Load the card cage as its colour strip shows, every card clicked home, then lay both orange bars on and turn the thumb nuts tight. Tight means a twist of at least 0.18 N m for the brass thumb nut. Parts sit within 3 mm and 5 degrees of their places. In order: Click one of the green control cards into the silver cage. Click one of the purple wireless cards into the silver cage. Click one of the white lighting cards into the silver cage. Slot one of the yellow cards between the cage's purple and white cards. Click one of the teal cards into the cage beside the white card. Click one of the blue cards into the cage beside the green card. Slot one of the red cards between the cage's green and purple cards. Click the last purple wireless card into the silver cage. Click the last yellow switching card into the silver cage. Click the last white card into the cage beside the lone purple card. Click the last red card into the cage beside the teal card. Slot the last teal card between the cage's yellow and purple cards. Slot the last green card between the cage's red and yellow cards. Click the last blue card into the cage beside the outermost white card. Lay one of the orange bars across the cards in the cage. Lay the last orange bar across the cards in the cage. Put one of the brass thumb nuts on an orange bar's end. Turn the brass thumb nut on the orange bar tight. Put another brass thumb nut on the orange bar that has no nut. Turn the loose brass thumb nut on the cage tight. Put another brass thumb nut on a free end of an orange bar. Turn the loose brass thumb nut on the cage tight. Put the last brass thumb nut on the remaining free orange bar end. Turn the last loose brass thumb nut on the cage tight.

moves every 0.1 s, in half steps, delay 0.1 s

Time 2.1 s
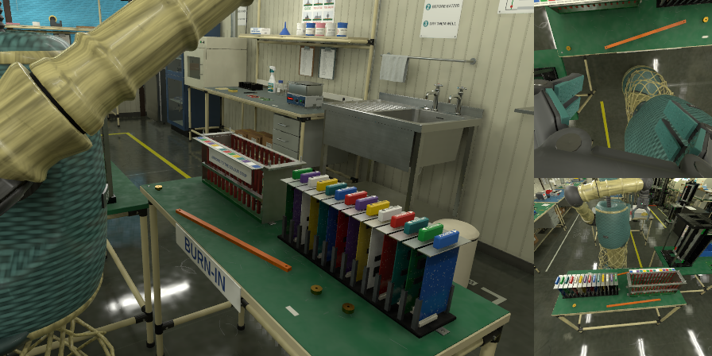C518 R424506523500600500521500402112e497468429

R500460500e501460502
R500460500e500458500
R500466500e502460499
R500476500e503470501
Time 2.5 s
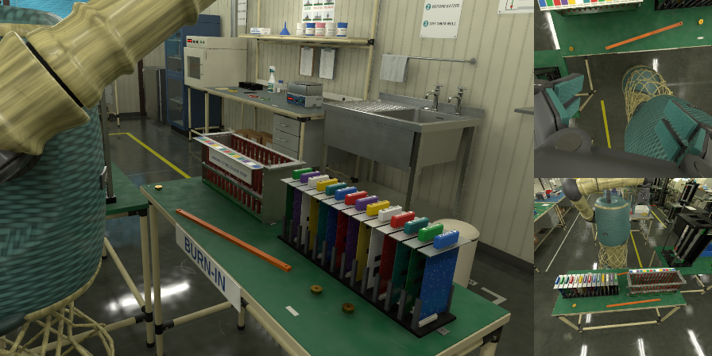C518 R424498523500600500521500402112e497459429

Re503484501
hold
hold
R497496499
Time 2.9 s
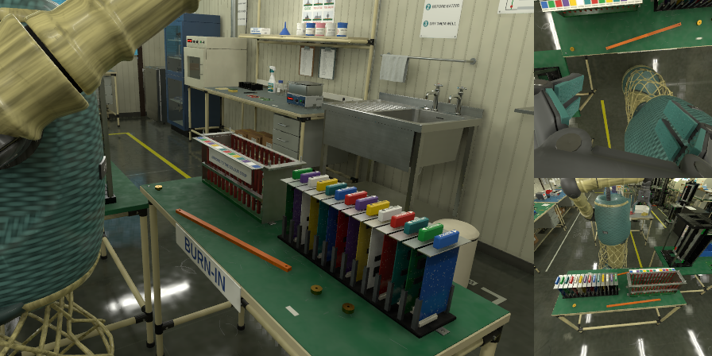C518 R424496523500600500521500402112e497455429

hold
hold
R500500500
R503502501
R504502505503502501500
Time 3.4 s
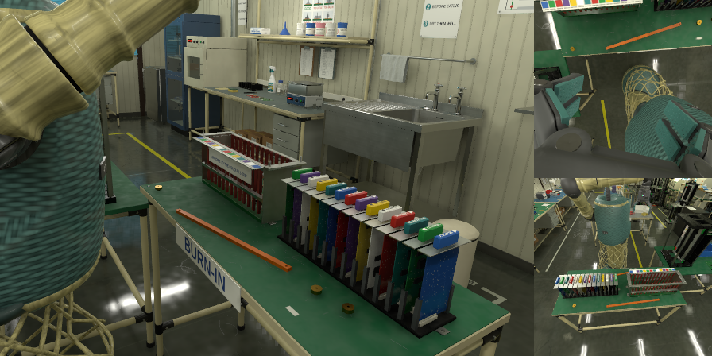C518 R424495523500600500521500402112e497455429

R507504508507506502500
R511506511507508502500
R514506514509508501500
R516508519512510502500
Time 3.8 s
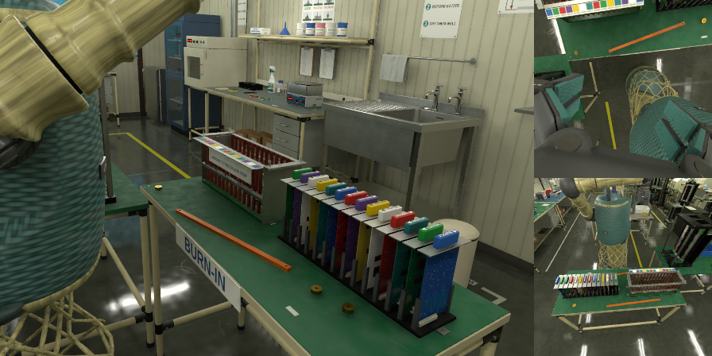C518 R426496524499600503518503402112e498456428

R519510521513512501500e510500483
R524510523514512503500e511498479
R527510524517514504500e515502477
R530512527519516503500e516506476
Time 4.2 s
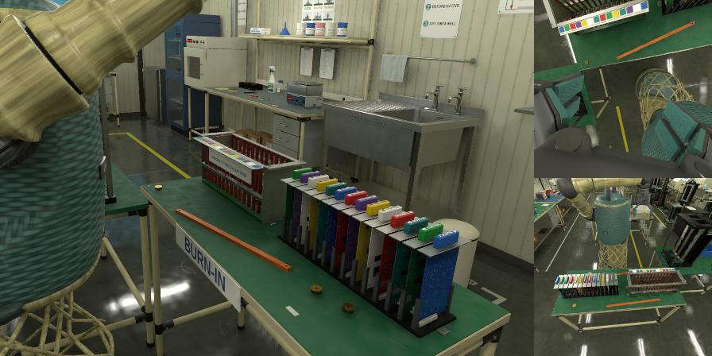C518 R430499529498599514508514401112e500456425

R533514530521516505500e518506474
R538512530524516506500e520506469
R540510529524518506500e522506468
R542510531524518508500e522508468
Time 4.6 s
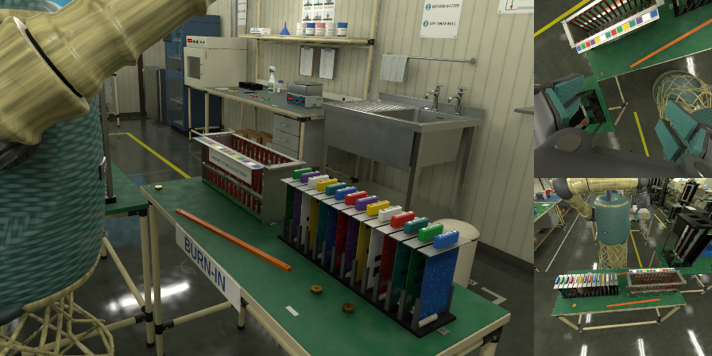C518 R438502536497596529495529404112e504457420

R545510532527518509500e522508463
R549510532527518509500e523510461
R552506529530516510500e522510459
R554506528530516512500e525512456
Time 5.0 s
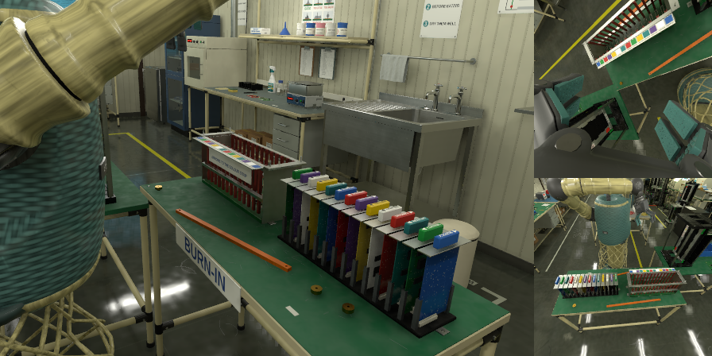C518 R448504542497588547481546413112e509459412

R555506525530516512500e525514454
R554504522531514513500e524514452
R552504516532512515500e525516449
R552502512532510515500e526516447
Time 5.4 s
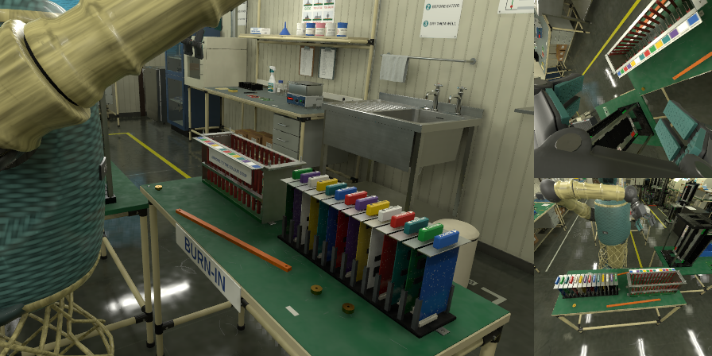C518 R459505548495575566466561428112e514462403

R552502505533508517500e525520445
R548504501533504517500e522520442
R543504494531502518500e522522442
R536504488529500519500e521522444
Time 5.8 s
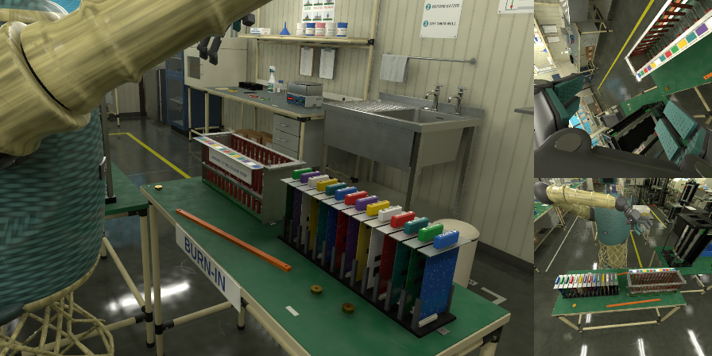C518 R469506549491559580456570444112e519466391

R528506485529496519500e516518448
R513512489526490516500e511514461
R497516499523484510500e504504483
R484520508521478505500e497494503
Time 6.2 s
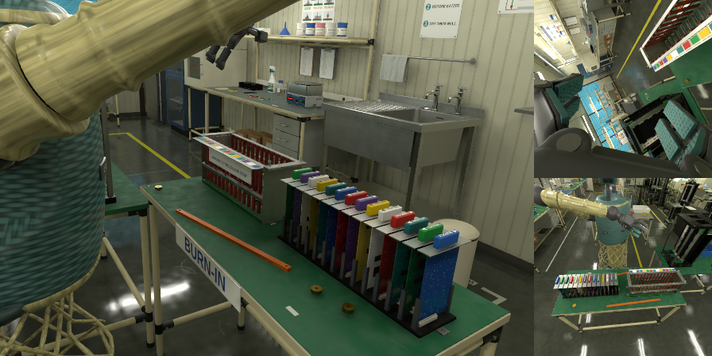C518 R474508546480537591448574458112e522470381

R472524515520474501500e491484521
R465528516519472499500e485478532
R463532510517470495500e482476535
R467532502517470495500e480474536
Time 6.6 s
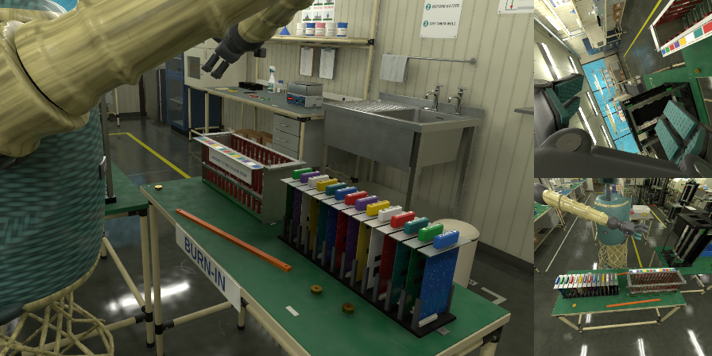C518 R468514549462524589455580460112e521467384

R467534494516468496500e478472537
R468536485514466497500e479474539
R470538478512466497500e478476537
R473538470511466500500e476476537
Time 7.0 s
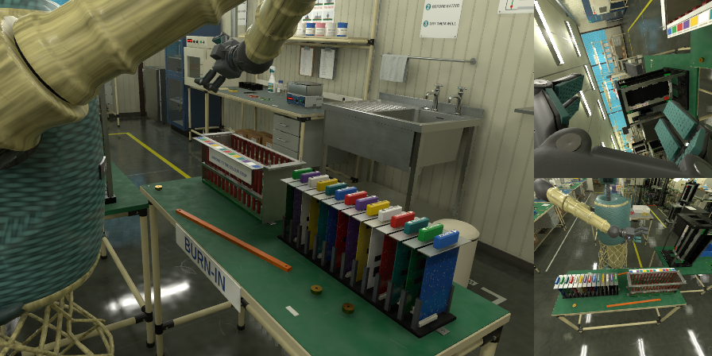C518 R461521546442515580467586460112e517462392

R478538461509466501500e475476536
R482538454506464500500e475476536
R486536448506464500500e473478536
R490534442505464502500e473480536
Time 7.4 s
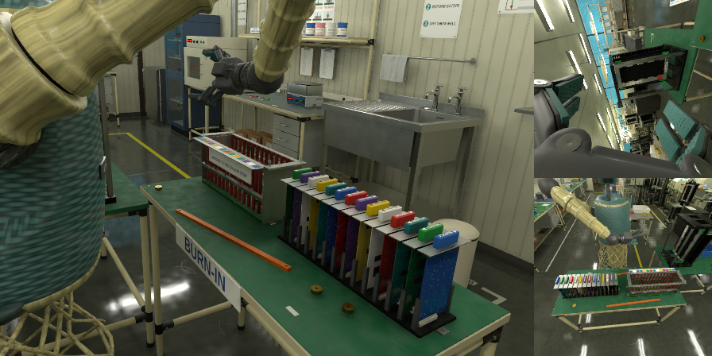C518 R457529537424510564478588459112e512458399

R497532437503464503500e473480536
R501528433501464504500e475480536
R505524427498464505500e475482536
R511520425496466506500e475484534
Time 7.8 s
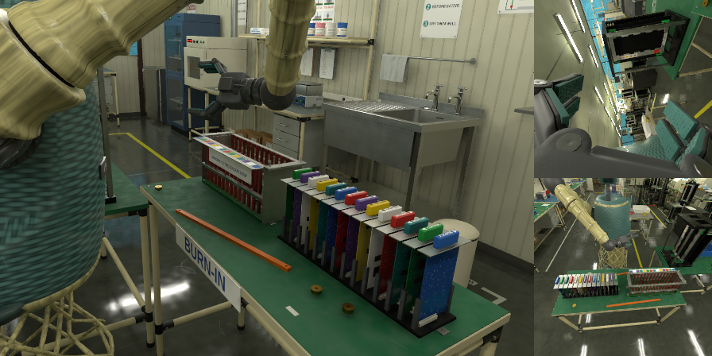C518 R457536523410506542486589456112e507453406

R519516422497466508500e473484534
R523510422495468509500e474486532
R530508419492468507500e473486530
R549514412487472501500e470482527
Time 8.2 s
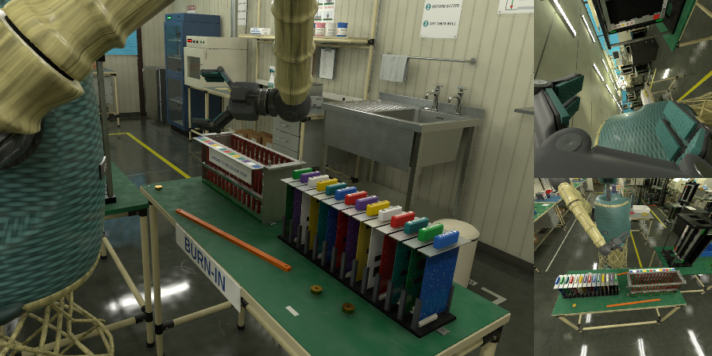C518 R461539505402502520492586450112e501450413

R577534407477482485500e469474514
R603558412469500465500
R622572417467514449500e476464477
R636576414468522442500e478462466
